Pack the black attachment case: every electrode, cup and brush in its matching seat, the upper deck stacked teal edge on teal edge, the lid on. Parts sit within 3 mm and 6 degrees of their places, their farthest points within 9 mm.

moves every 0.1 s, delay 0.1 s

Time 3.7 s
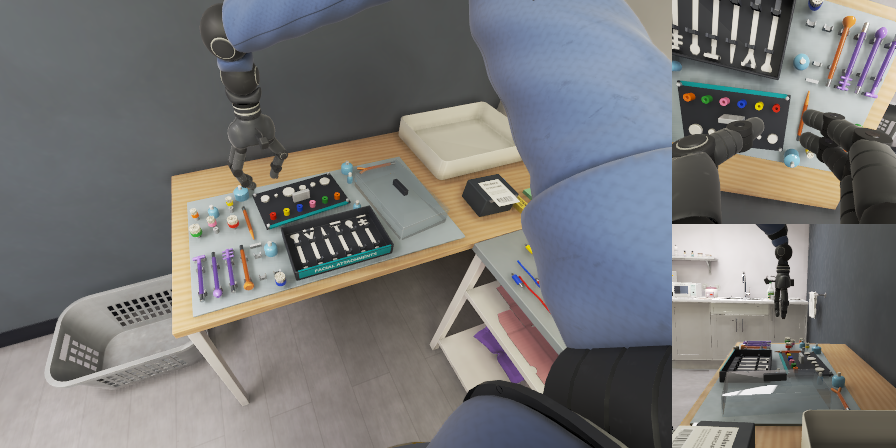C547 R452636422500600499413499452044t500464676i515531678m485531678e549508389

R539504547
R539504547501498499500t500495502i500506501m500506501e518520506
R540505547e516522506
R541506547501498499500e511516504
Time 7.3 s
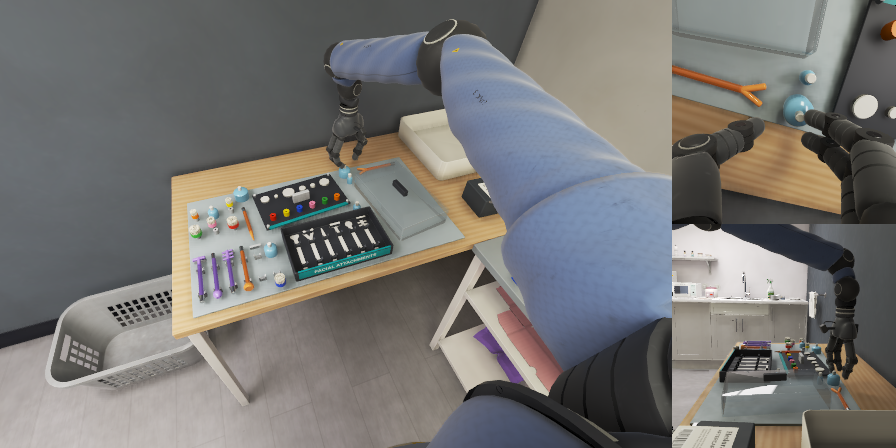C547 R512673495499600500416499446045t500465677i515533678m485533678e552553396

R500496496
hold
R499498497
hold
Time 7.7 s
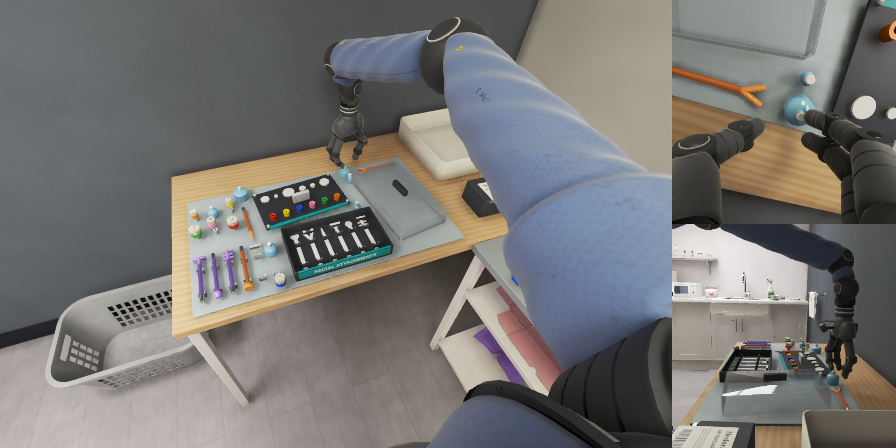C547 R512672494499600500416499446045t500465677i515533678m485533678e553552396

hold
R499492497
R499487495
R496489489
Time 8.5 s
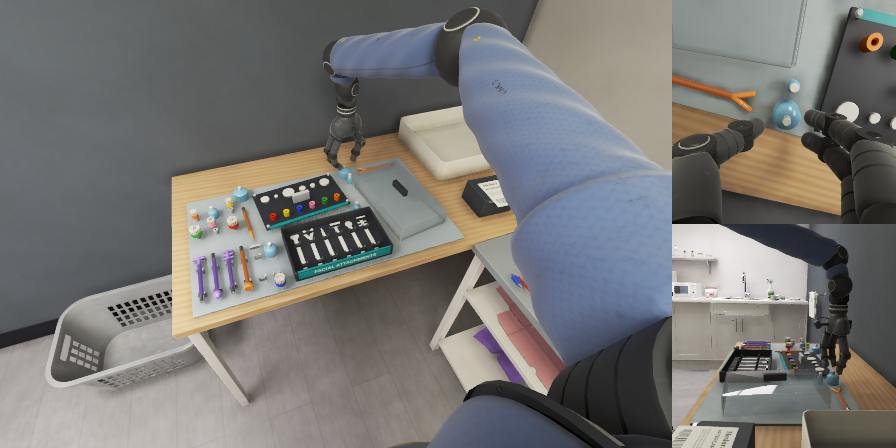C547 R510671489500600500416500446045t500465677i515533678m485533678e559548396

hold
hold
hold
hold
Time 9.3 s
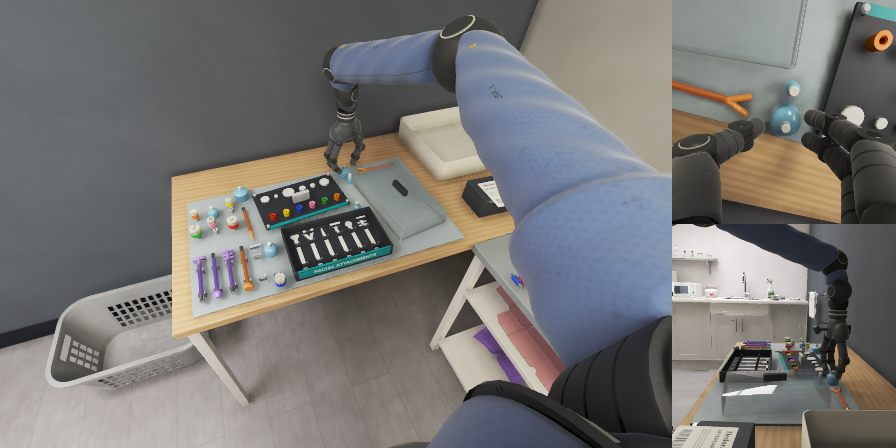C547 R510675489500600500416499446045t500465677i515533678m485533678e558551396

R499509498
R499507498
R500505498
R500502498
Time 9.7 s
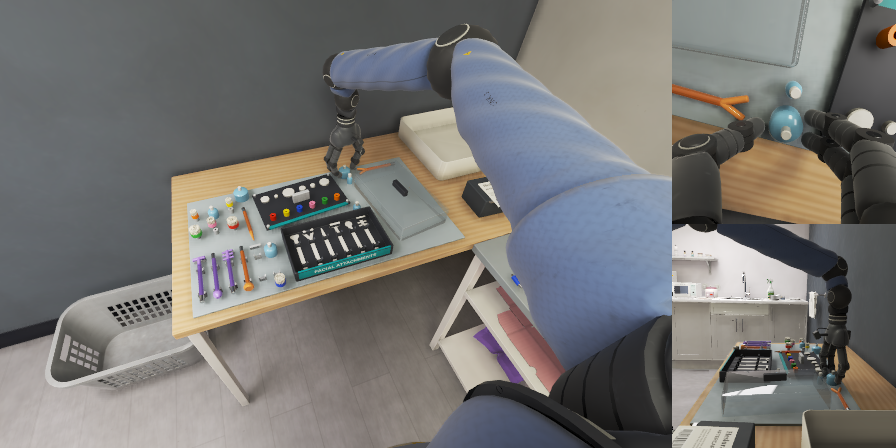C547 R510679489499600500416499446045t500465677i515533678m485533678e557554396

R500500498
hold
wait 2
Rt500506500i500495500m500495500
hold
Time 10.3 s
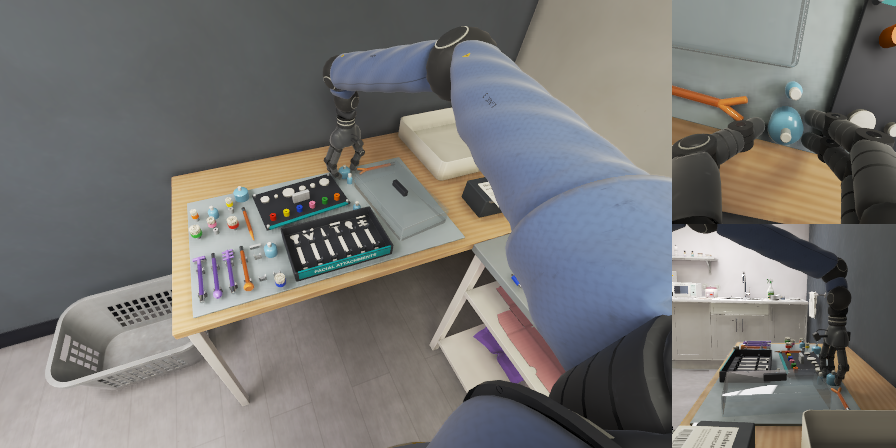C547 R510680489499600500416499446045t500465677i515533678m485533678e557555396

Rt500506500i500495500m500495500
Rt500506500i500495500m500495500
Rt500501500i500499500m500499500
Rt500504498i500498499m500498499
Rt500506498i500496499m500496499
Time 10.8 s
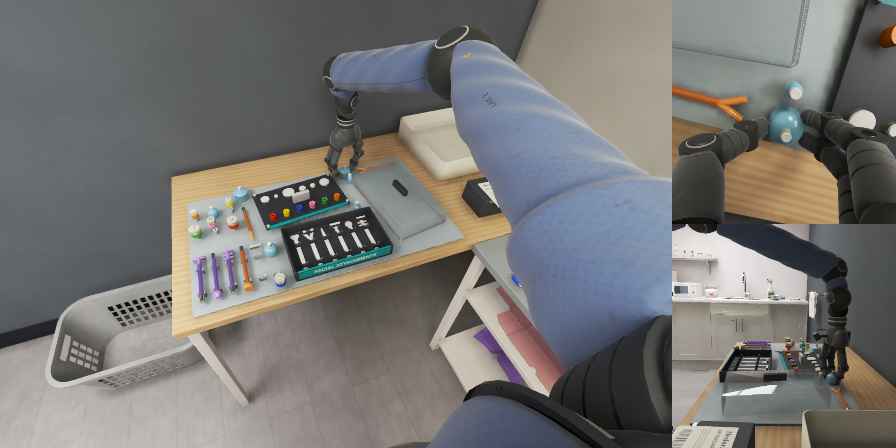C547 R510680489499600500416499446035t500471677i515529678m485529678e557555396

Rt500507498
R500495498i500495499m500495499
R500489498
R498481497500501500500
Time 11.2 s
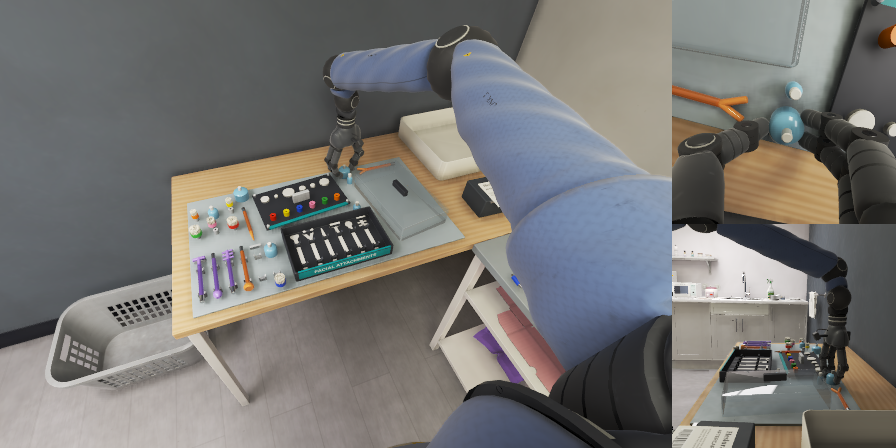C547 R510679489500600500416499446034t500472677i515529678m485529678e557555395

R495474495
R487476489
R478484481500501500500
R469494474499502500500e494496501
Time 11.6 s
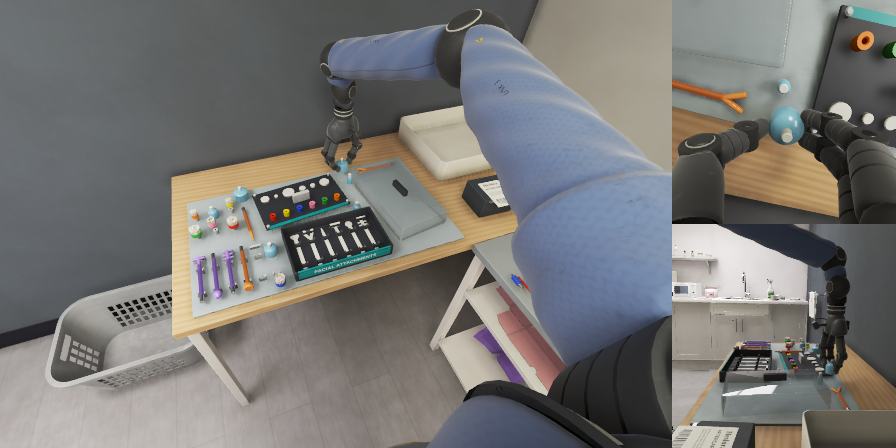C547 R507671487499600500415499447034t500472677i515529678m485529678e560549395

R466498472499503500500
R468500474
R478502481500501500500
R489503489
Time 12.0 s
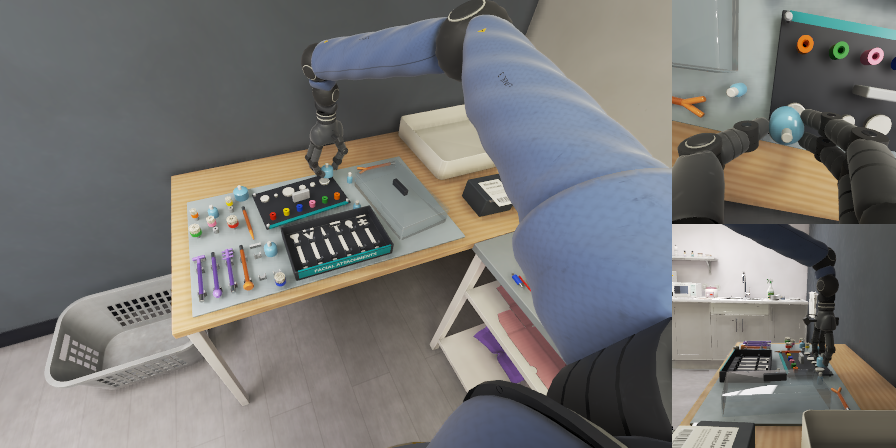C547 R493670476500600499414500450034t500472677i515529678m485529678e560546395

R496501495
hold
hold
hold
hold
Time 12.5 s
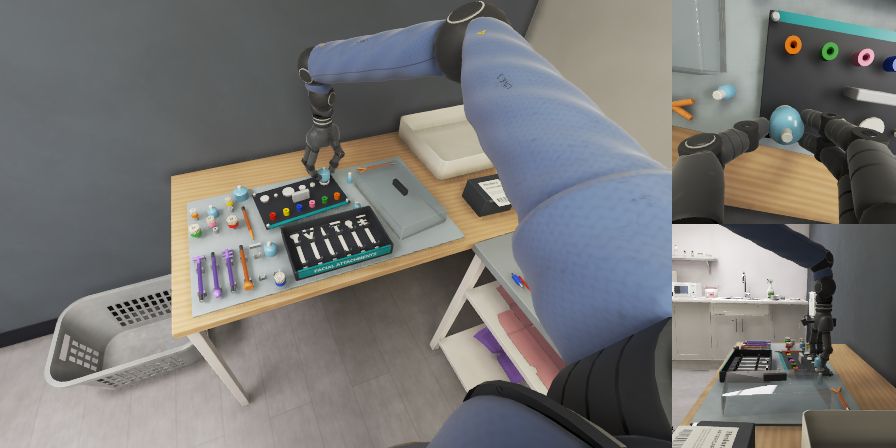C547 R492671474499600499413499450034t500472677i515529678m485529678e559547395

R500501499499501501500
R501504500498501501500
R501506500498500501500
R500506499
R499506498
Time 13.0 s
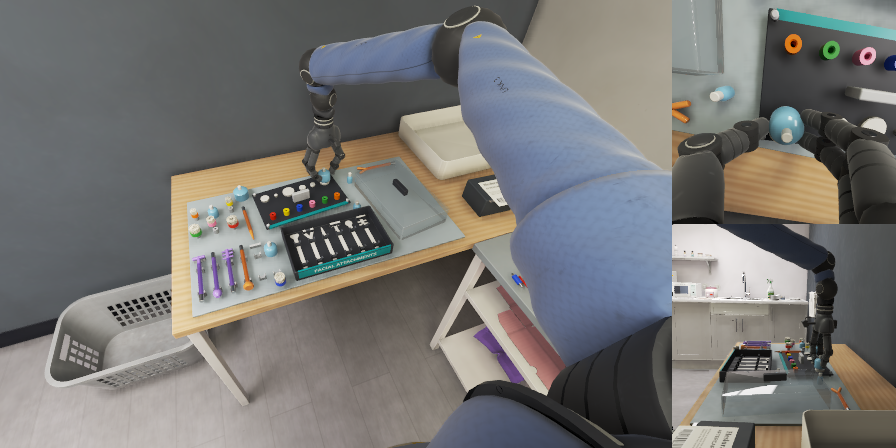C547 R492673475498600497413497451034t500472677i515529678m485529678e558548396

R499505498
R500503499
R500501499
hold
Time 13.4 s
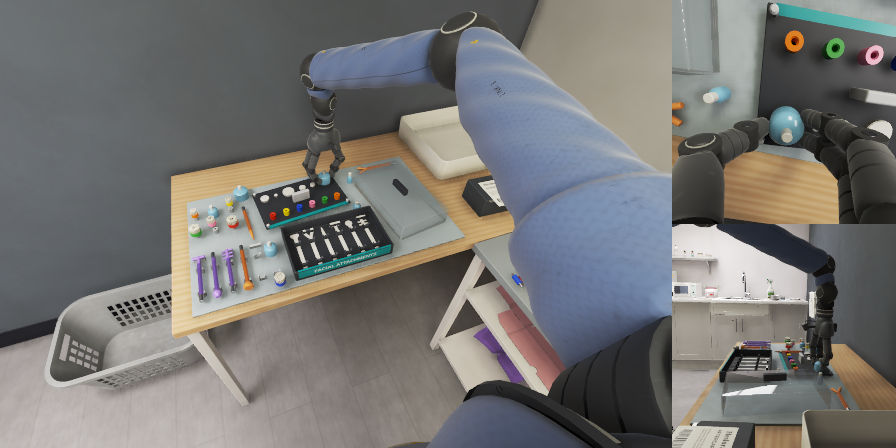C547 R492676475498600497413497450034t500472677i515529678m485529678e558550396

hold
R500498498t500504499i500496499m500496499
Rt500501500i500499500m500499500
Rt500499500i500501500m500501500
Rt500498500i500502500m500502500
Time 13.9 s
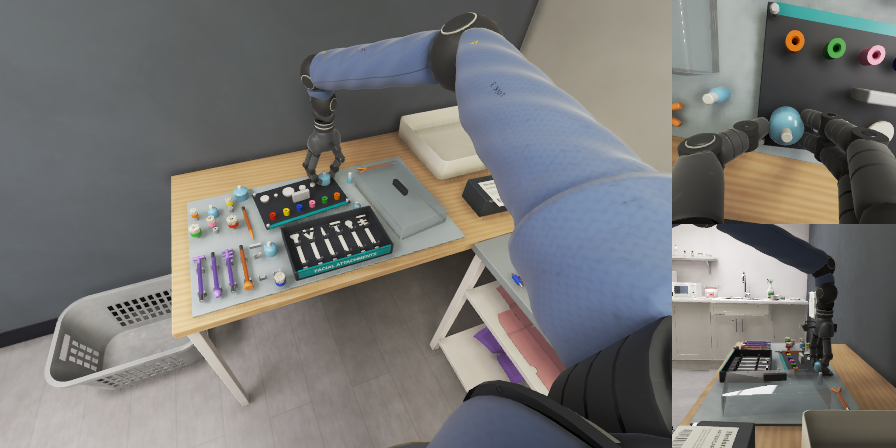C547 R492676475498600497413497450036t500471677i515529678m485529678e558550396

Rt500497500i500504500m500504500
Rt500497500
Rt500497500i500502500m500502500
hold
hold
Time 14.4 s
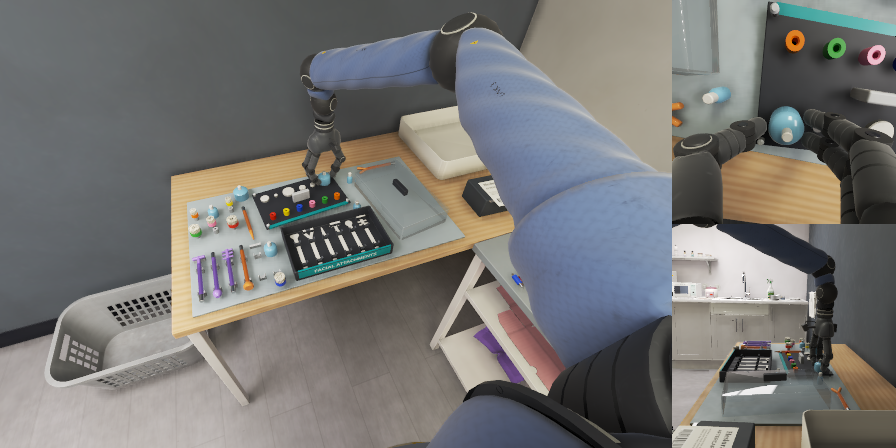C547 R492676475498600497413497450043t500467677i515533678m485533678e558550396

R499493499
R499485499
R500474498m500499500
R501467498
R505468499500496500500e501482499
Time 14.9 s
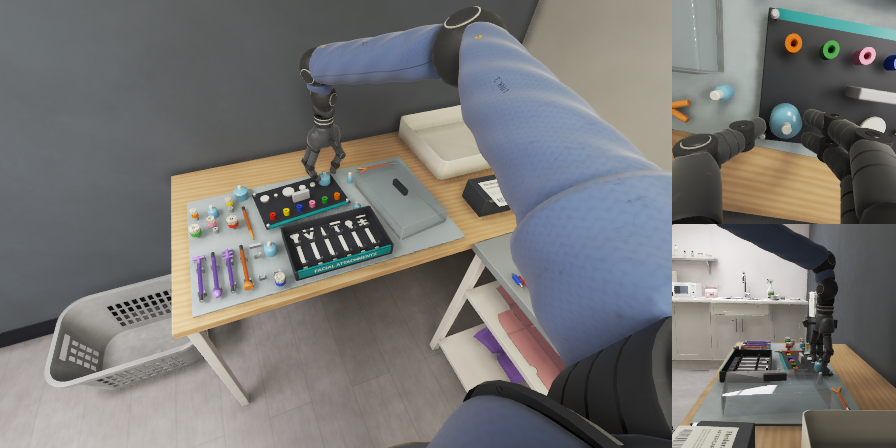C547 R492671475498600497413497450044t500467677i515533678m485533678e559547395

R512474501500491500500
R524485503501483499500
R535493505501475499500
R541498506501471499500
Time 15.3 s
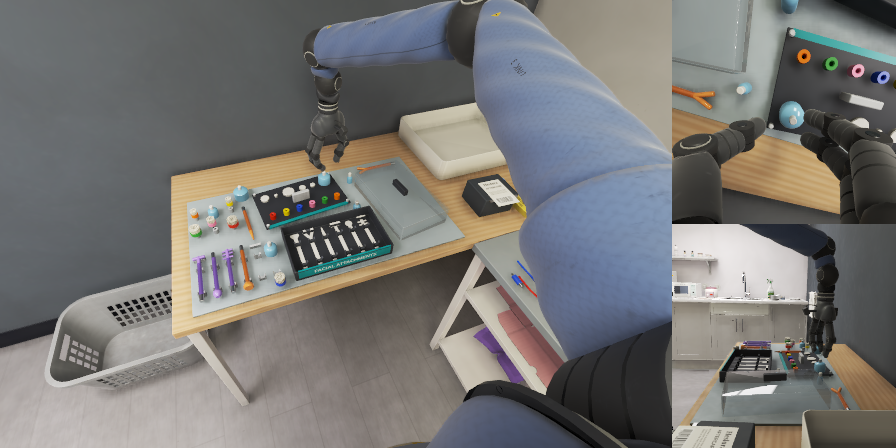C547 R495661475498600498418497443043t500467677i515533678m485532678e564539395

R538499506501472500500
R528501504501479500500
R518502502501487500500e509510500
R507502499e503513501
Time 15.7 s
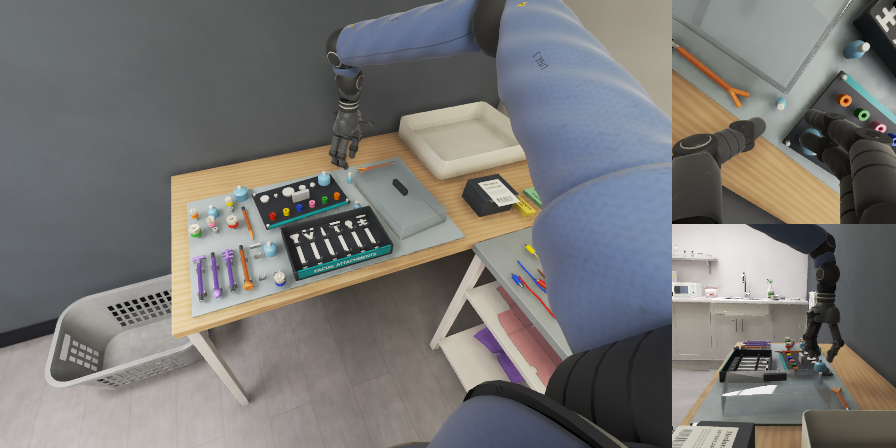C547 R512661479499600499449499414043t500467677i515533678m485532678e572536393

hold
R500497499
hold
hold
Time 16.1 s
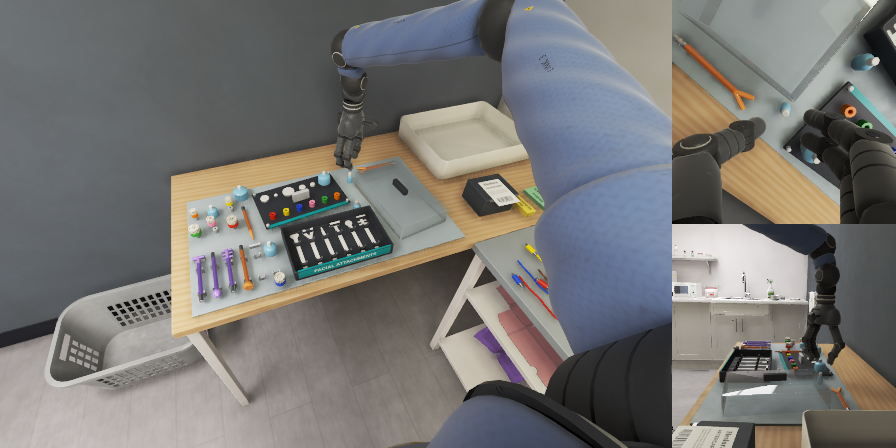C547 R514662479499600499453499412043t500467677i515533678m485532678e574537393

hold
R499505499500499500500t500509500i500491500m500491500
R499512499t500502499i500498499m500498499
R499517499t500505499i500496499m500496499
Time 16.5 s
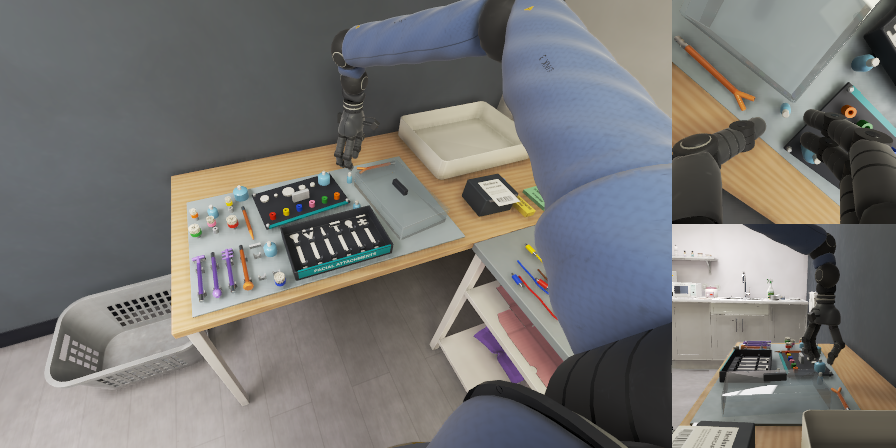C547 R514662479499600499453499412040t500468677i515531678m485530678e574538393

R499518499t500506500i500495500m500495500
R499518499t500504500i500496500m500496500
R500517498t500504500i500496500m500496500
R500516498t500501500i500499500m500499500
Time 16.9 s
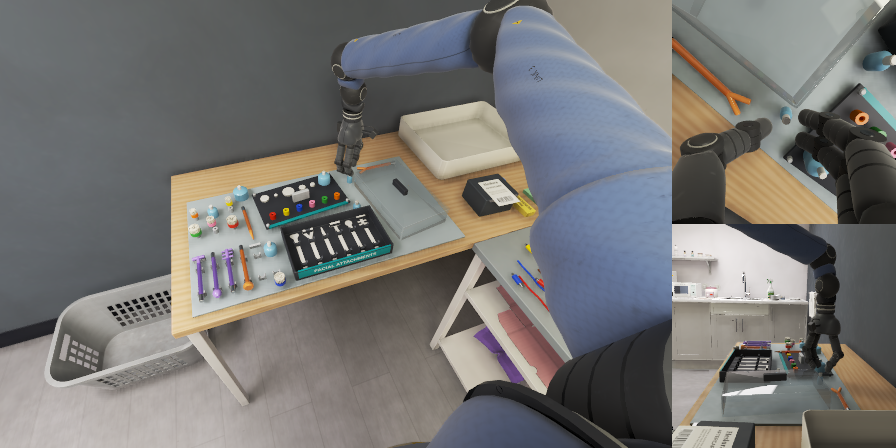C547 R514671479499600499454499411027t500475677i515525678m485524678e572543394

R500514499t500503499i500498499m500498499
R499511499t500502500i500497500m500497500
R499509498i500499500m500499500
R499505498t500504499i500497500m500497500
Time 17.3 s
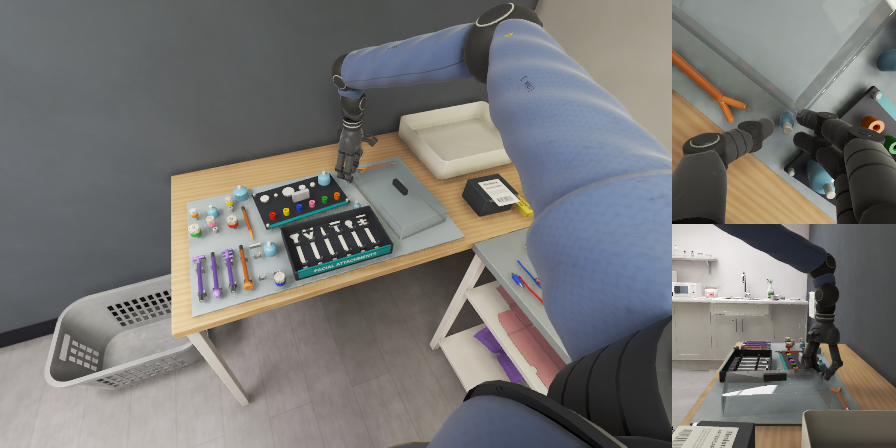C547 R514677479499600499454499411024t500477676i515524678m485523678e571547394

R500502498t500500501i500501500m500501500
Rt500503500i500498500m500498500
Rt500498501m500500501
R499498499t500499500
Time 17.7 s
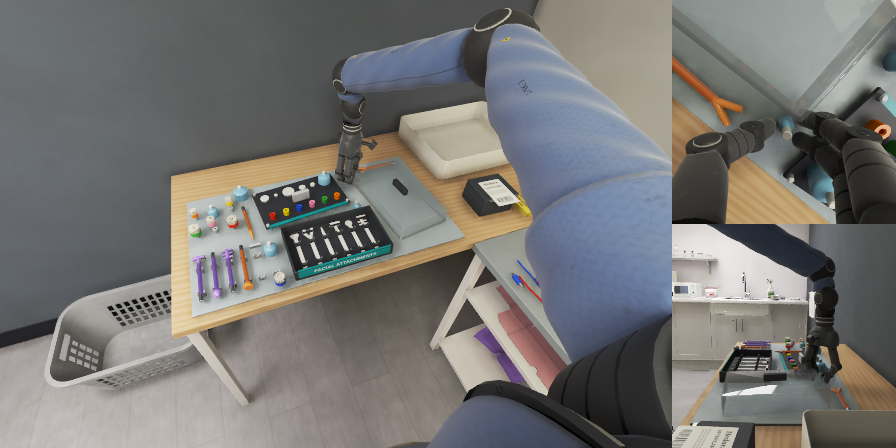C547 R514680479499600499454499411019t500480676i515522678m485521678e571549394

hold
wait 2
Rt500505500i500496500m500494499
hold
Rt500505500i500496500m500494500
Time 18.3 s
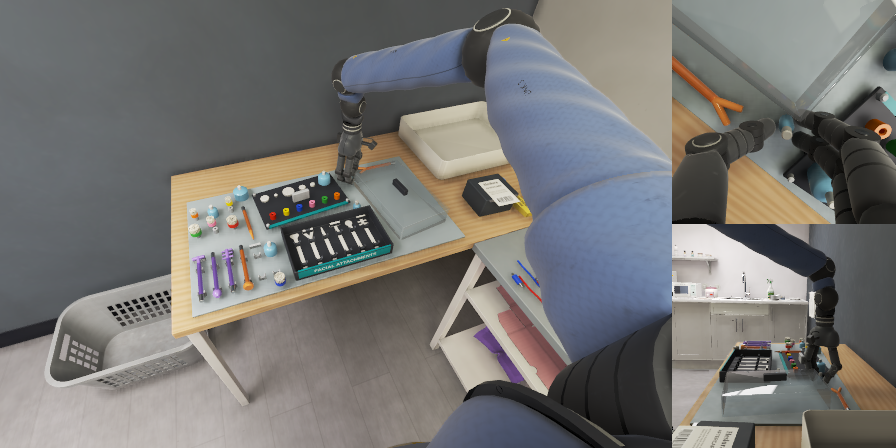C547 R514680479499600499454499411019t500479677i515520678m485520678e571549395

Rt500505500i500501500m500495500
Rt500505500m500496500
Rt500501500i500498500m500499500
Rt500503498i500494498m500497498
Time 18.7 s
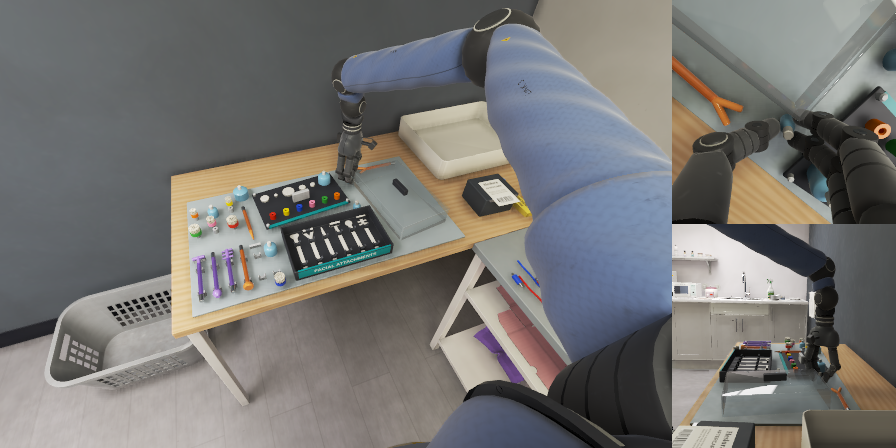C547 R514679479499600499454499411010t500484677i515520678m485515679e571549395

hold
R499495499t500504498m500495498
R499489499t500504499i500495499
R494478496500498499500t500505499i500494499m500495499
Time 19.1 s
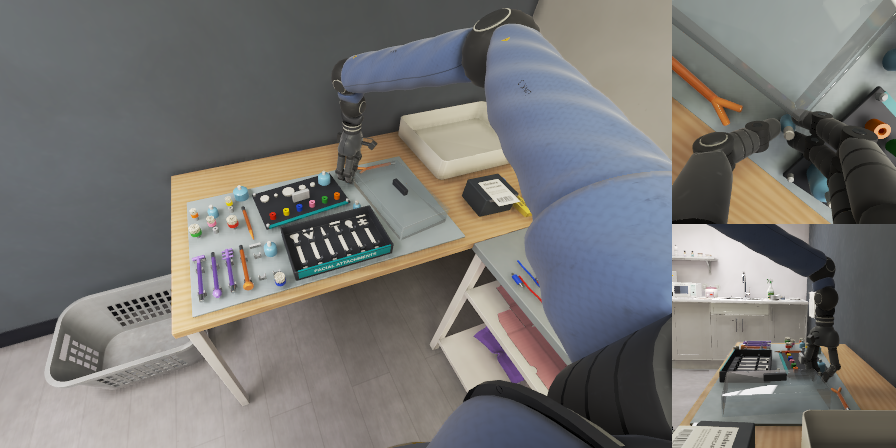C547 R514680479499600499454499411009t500485676i515518678m485515678e571548395

R485467492500495499500t500504499i500496500m500496499
R471462488500492500500
R459466484500488500500t500505498i500497499e476481501
R450478481500485500500t500504498i500498499e467486502
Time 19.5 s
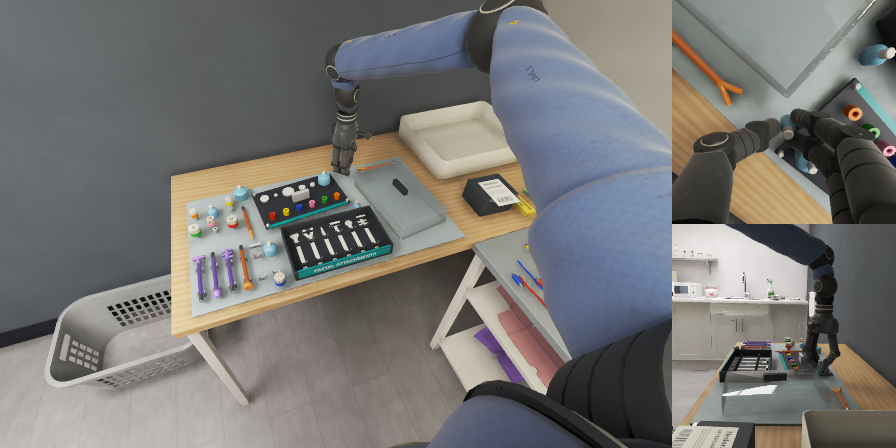C547 R508668477500600500459500409008t500485677i515516678m485514678e570541394

R444488479500484500500e463493502
R443497478499483500500e460498501
R443498478499483500500
R443499478500483500500
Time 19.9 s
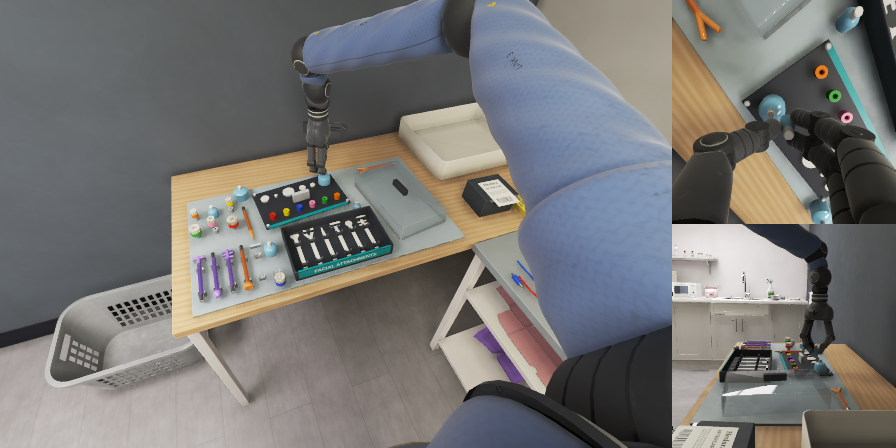C547 R489663470500600500478500402008t500485676i515517678m485514678e558536395

R443500478500483500500
R446507479500484500500
R452515481500486501500
R463520485500489501500
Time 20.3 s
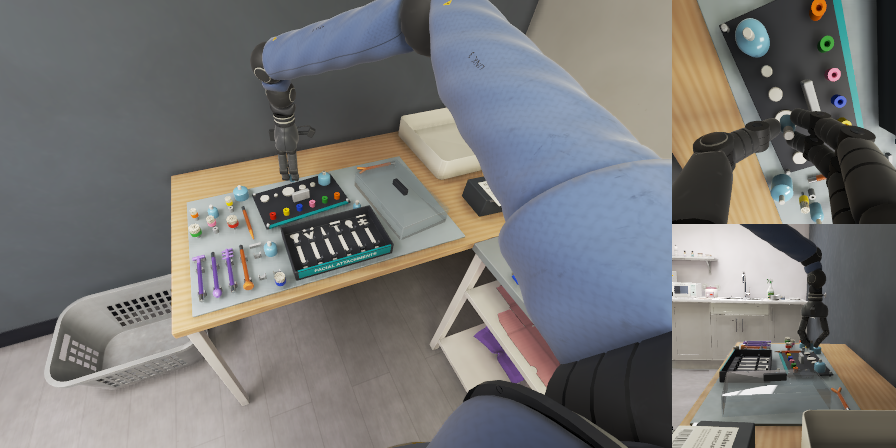C547 R463664460500600499505499400008t500485676i515517678m485514678e541535394

R476517490500493501500
R487509494501496500500
R495503496
hold
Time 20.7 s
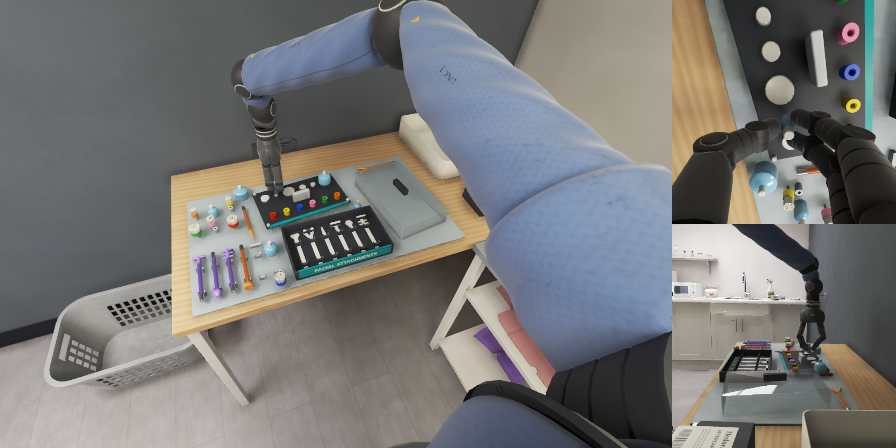C547 R452671456500600499517499401008t500485676i515517678m485514678e532540393

hold
R499498499
hold
hold
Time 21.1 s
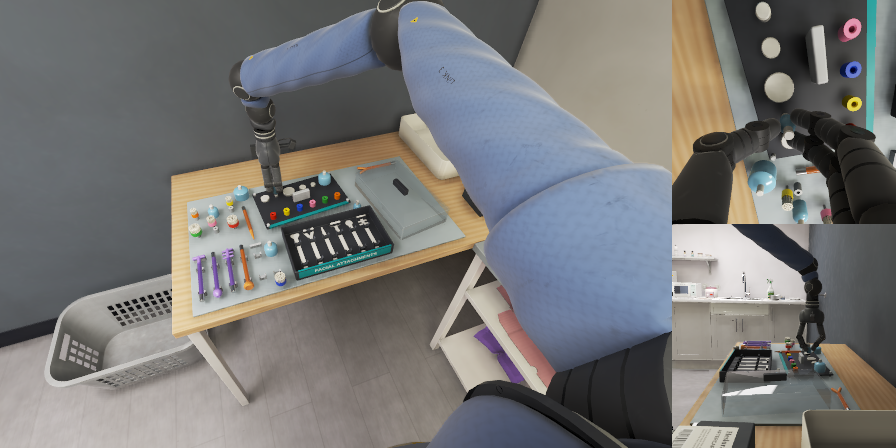C547 R451671456500600500517500402008t500485676i515517678m485514678e531540393

R500498500
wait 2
R499499498
hold
R499499499499500500500
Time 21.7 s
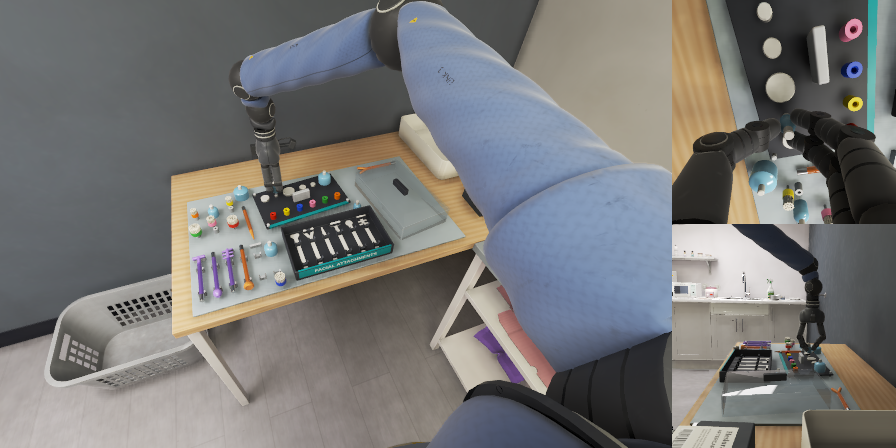C547 R451671456500600500517500402008t500485676i515517678m485514678e531540393

R500501500497500500500
R499504500496500499500
R499507499
R499507499499500499500
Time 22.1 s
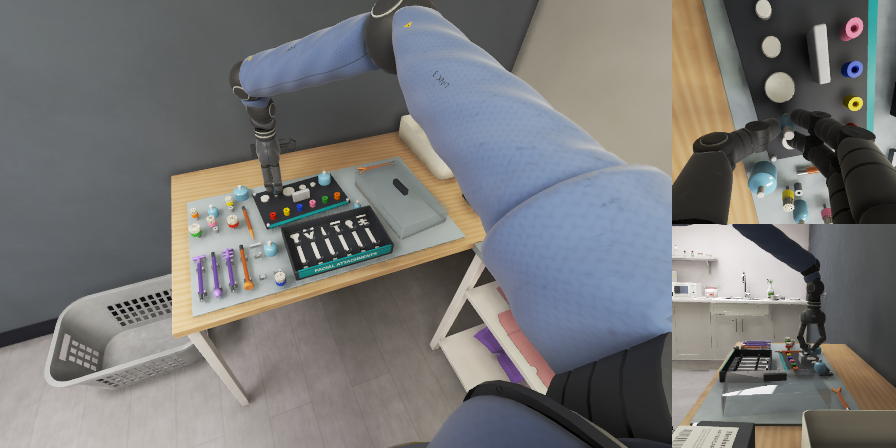C547 R451672457500600496517496402008t500485676i515517678m485514678e528542393

R501505499
R500504499
R500503498
hold
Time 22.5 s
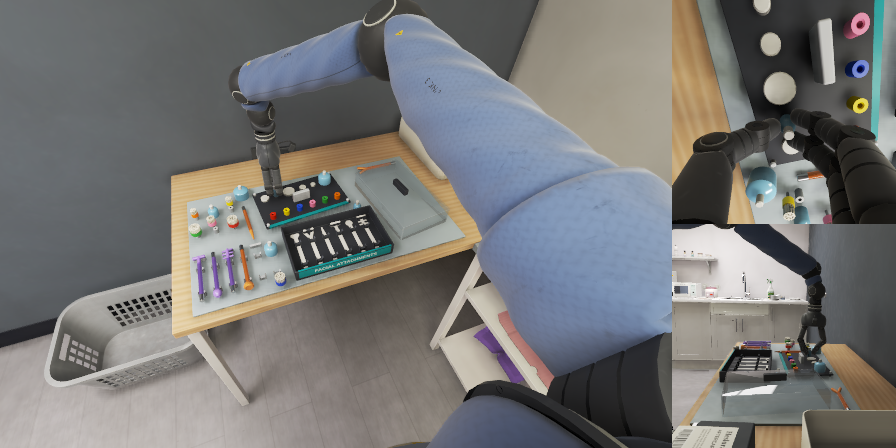C547 R451675456501600495517495402008t500485676i515517678m485514678e527545393

R500500499
R500499499
hold
hold
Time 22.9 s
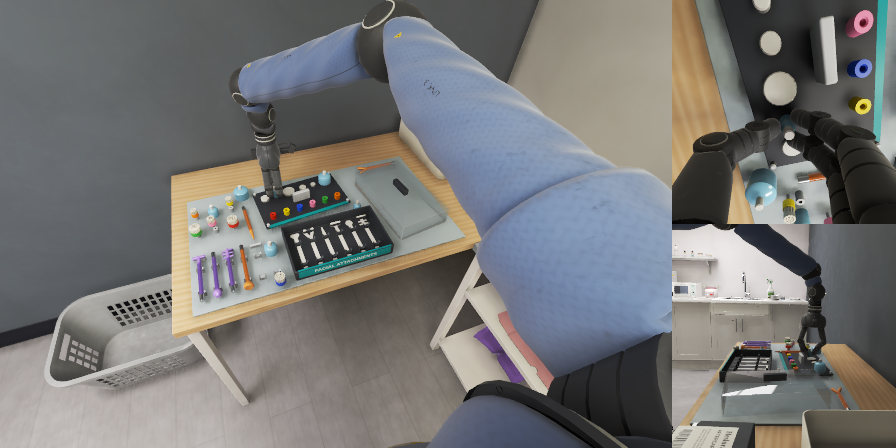C547 R451676457501600495517495402008t500485676i515517678m485514678e526545393

hold
hold
hold
R501499498
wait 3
Rt500502499i500498499m500498499
Rt500499500i500499500m500499500
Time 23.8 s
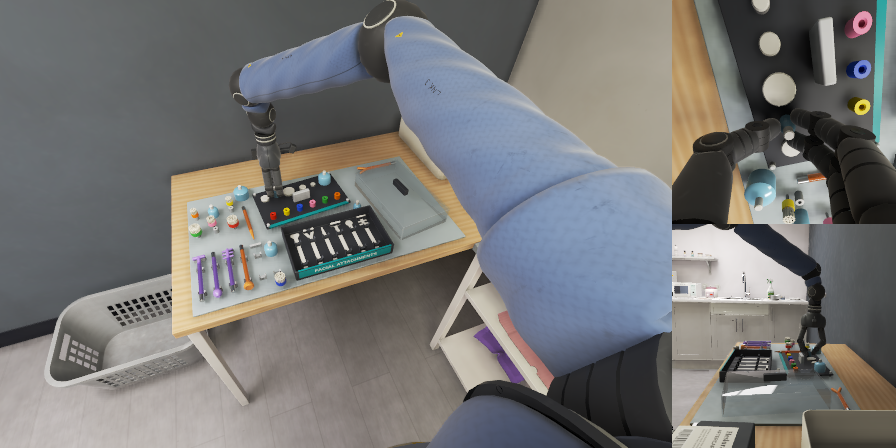C547 R451676456501600495517495402008t500485676i515517678m485514678e527545393

Rt500498500i500502500m500502500
Rt500497500i500503500m500503500
Ri500504500m500504500
Rt500498500
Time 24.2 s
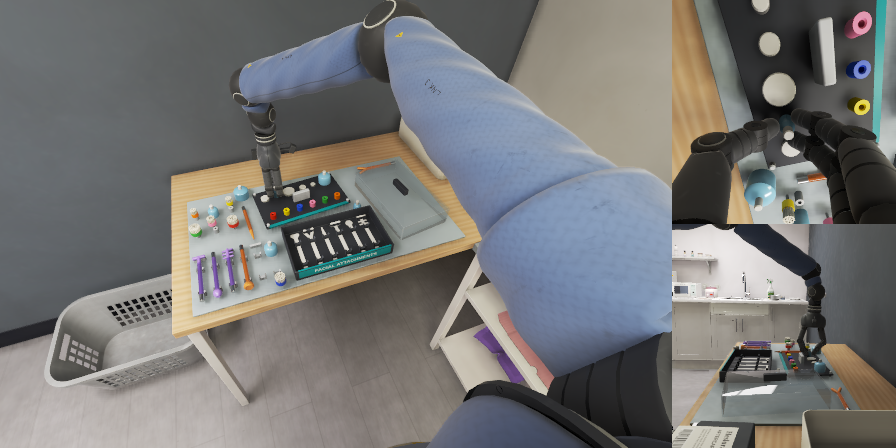C547 R451676456501600495517495402011t500483676i515518678m485515678e527545393

Rt500498500i500501500m500503500
Ri500499500
R499495499m500501500
R499489499e495496499
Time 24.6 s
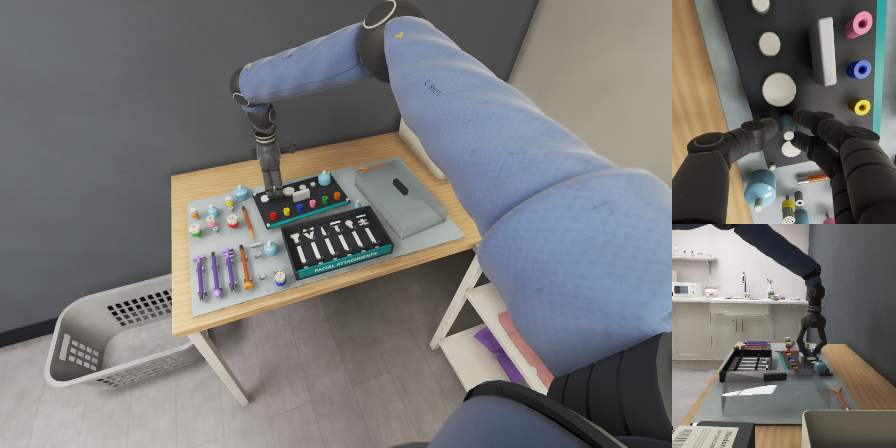C547 R451676456501600495517495402017t500480676i515520678m485519678e527545393

R500480499e498489499
R500472498
R496472497
R490480495
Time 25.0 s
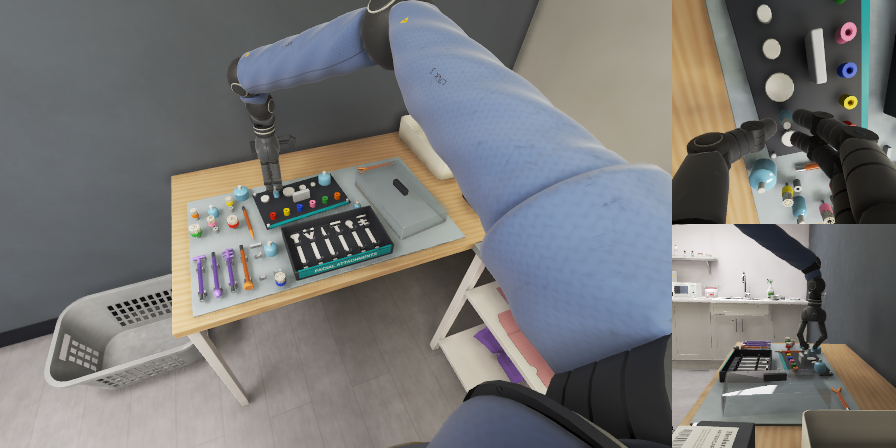C547 R451668456501600495517495402017t500480676i515519678m485519678e528540393

R478490493501499500500
R465496490
R454498486501499501500
R446498484502498501500
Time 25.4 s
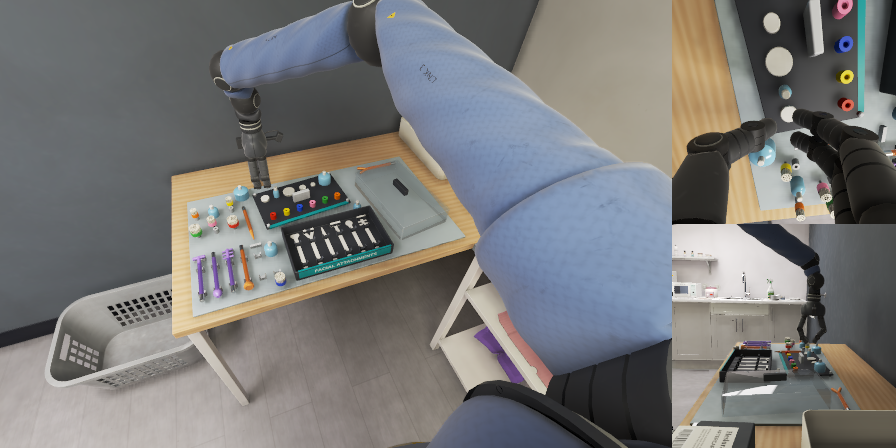C547 R443665454501600496518496402017t500480676i515519678m485519678e522538391

R446501484
R450506484502498500500
R462510487502499500500
R474511492502499501500
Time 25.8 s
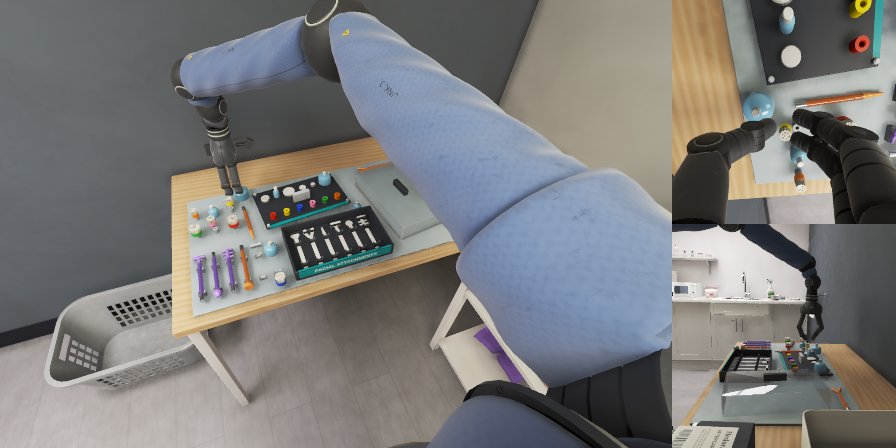C547 R421666448500600498521498402017t500480676i515519678m485519678e505542386

R487508496
R496504497
hold
hold
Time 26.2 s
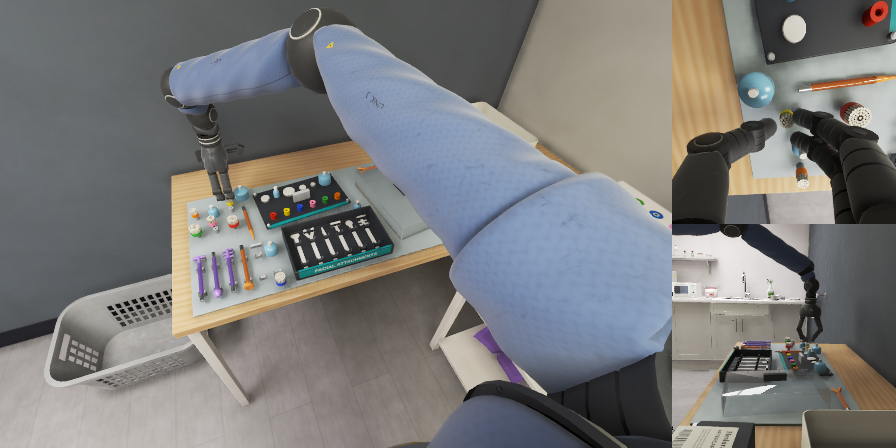C547 R414670446500600499521499402017t500480676i515519678m485519678e499546384

R499498498
hold
R500499499t500499500i500501500m500501500
R500503499
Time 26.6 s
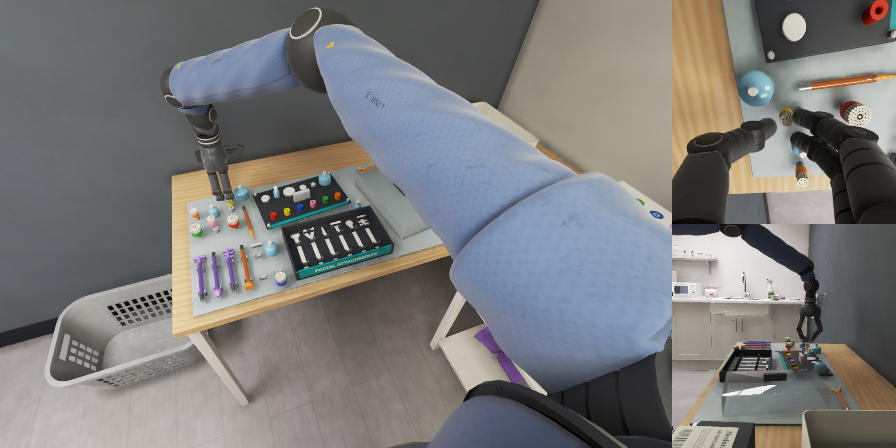C547 R414670446499600499521499402017t500480676i515519678m485519678e499546384

R500507499
R500509498
R500509499
R500509498
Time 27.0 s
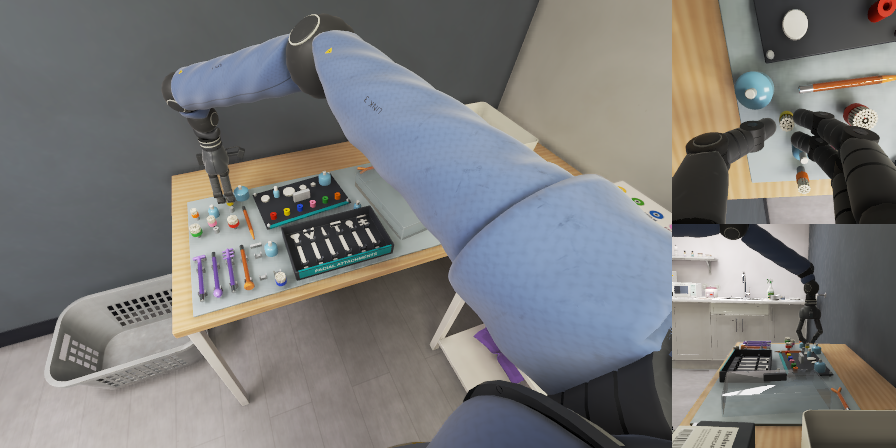C547 R414673446499600499521499402018t500479676i515520678m485520678e498548384

R500508498
R500505498
R500502499
hold
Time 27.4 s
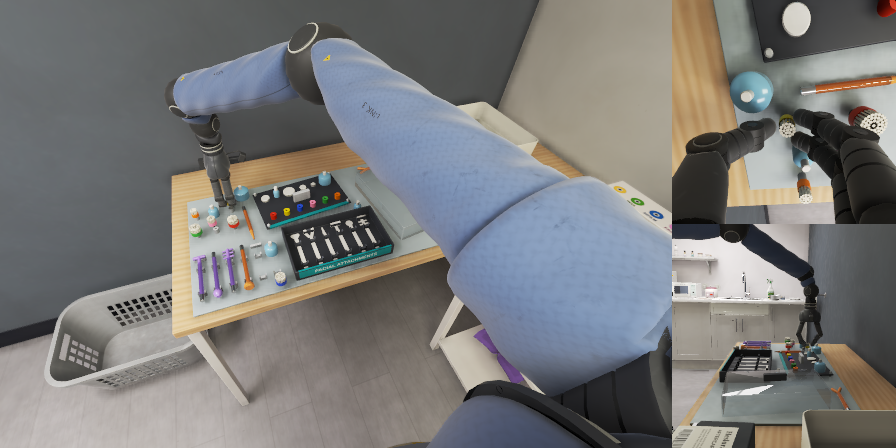C547 R414677446499600499521499402018t500479676i515520678m485520678e498550384

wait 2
Rt500505500i500495500m500495500
hold
Ri500495500m500495500
Rt500505500i500495500m500495500
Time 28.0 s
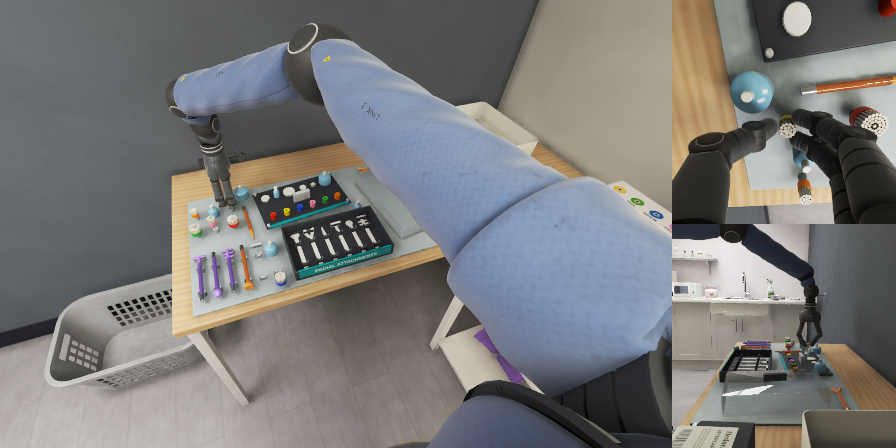C547 R414677446499600499521499402012t500482676i515517678m485517678e498550384

Rt500499500i500499500m500495500
Rt500501499i500499499m500499499
R500499498t500504498i500496498m500498498
Rt500506498
